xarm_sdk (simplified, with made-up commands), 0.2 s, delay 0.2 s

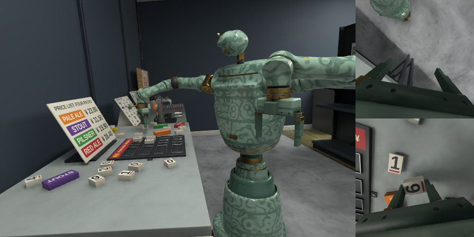R 429 -547 913, 0 0 -100, -8 -100 0, 49. L 401 387 1003, 0 -1 -100, 0 100 -1, 110. Base. Camera 968 714 1188, -54 -83 -18, -83 55 -7
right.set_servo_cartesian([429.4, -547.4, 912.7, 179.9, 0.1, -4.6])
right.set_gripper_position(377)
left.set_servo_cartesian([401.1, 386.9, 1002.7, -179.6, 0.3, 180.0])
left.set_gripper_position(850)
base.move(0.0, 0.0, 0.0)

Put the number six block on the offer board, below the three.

right.set_servo_cartesian([436.9, -476.7, 933.4, 179.8, 0.0, -31.1])
right.set_gripper_position(269)
left.set_servo_cartesian([401.4, 386.9, 1002.5, -179.6, 0.3, 180.0])
